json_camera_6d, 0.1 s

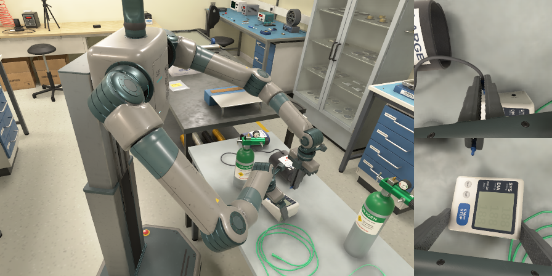R 290 290 1170, 34 65 68, 48 51 -72, 120. L 393 211 1231, -7 81 58, 49 54 -69, 7. Base. Camera 918, 4 -83 -56
{"right": {"position": [0.290, 0.290, 1.170], "rotation": [0.810, -0.570, 0.137, 0.478, 0.508, -0.717], "gripper": 0.120}, "left": {"position": [0.393, 0.211, 1.231], "rotation": [0.870, -0.239, 0.430, 0.488, 0.537, -0.689], "gripper": 0.007}, "base": [0.000, 0.000, 0.000]}

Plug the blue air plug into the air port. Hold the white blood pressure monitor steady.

{"right": {"position": [0.290, 0.291, 1.170], "rotation": [0.811, -0.569, 0.137, 0.478, 0.508, -0.717], "gripper": 0.110}, "left": {"position": [0.387, 0.242, 1.231], "rotation": [0.879, -0.240, 0.412, 0.469, 0.585, -0.662], "gripper": 0.000}, "base": [0.000, 0.000, 0.000]}
